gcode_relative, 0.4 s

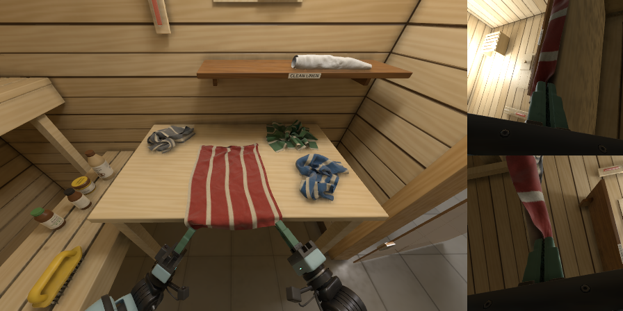R 422 -140 792, 87 49 7, -9 1 100, 2. L 415 131 768, 65 -57 51, 62 0 -78, 2. Base. Head 0 42. Camera 215 0 1264, 74 0 -67, 0 -100 0

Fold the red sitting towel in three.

T1 G91 G1 X-2.2 Y0.5 Z-0.1 A0.0 B0.3 C0.2 S0.3
T2 G91 G1 X-1.3 Y0.0 Z3.3 A0.0 B2.5 C0.5 S0.0
